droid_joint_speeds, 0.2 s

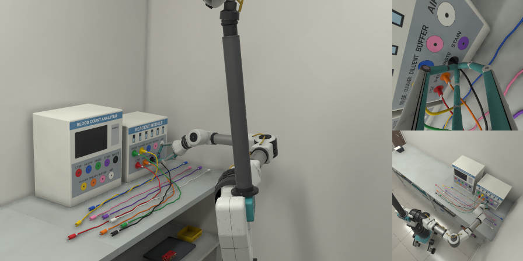R joints 73 113 -72 84 -69 29 -11, 520 -795 983, 77 -30 -57, -52 23 -82, 1, tips 0 -5 198, 7 2 199, -7 2 198. Torso joints 222. Base. Camera -2 1280 1660, 15 -96 -23, -98 -17 6

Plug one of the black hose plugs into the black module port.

[0.01, -0.01, 0.02, -0.01, -0.02, 0.02, 0.01, 1.00, 0.000, -0.030, 0.002, 0.031, 0.015, 0.007, -0.029, 0.020, 0.006, 0.000, 0.000, 0.000, 0.00]
